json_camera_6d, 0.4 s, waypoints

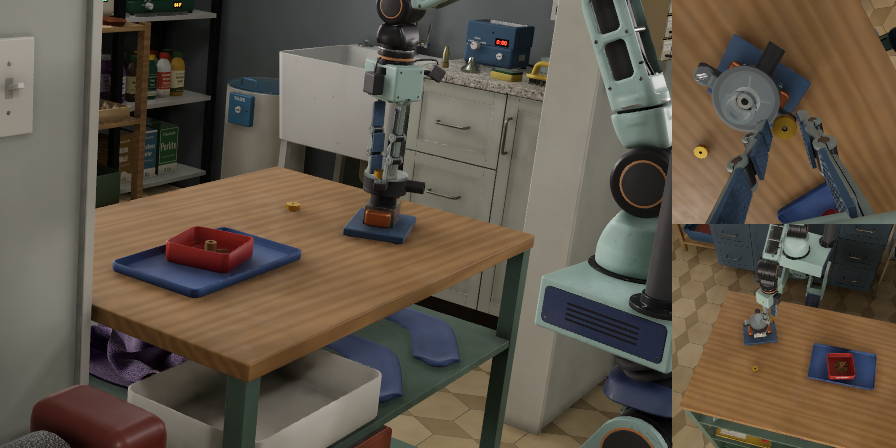R 83 -104 1973, -10 95 29, 55 30 -78, 34. Base. Camera 1469, 10 -95 -28
{"arm": {"position": [0.083, -0.104, 1.973], "rotation": [0.828, -0.082, 0.554, 0.551, 0.298, -0.780], "gripper": 0.034}, "base": [0.000, 0.000, 0.000]}

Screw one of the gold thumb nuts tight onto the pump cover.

{"arm": {"position": [0.083, -0.104, 1.973], "rotation": [0.073, -0.289, 0.955, 0.992, 0.121, -0.039], "gripper": 0.034}, "base": [0.000, 0.000, 0.000]}
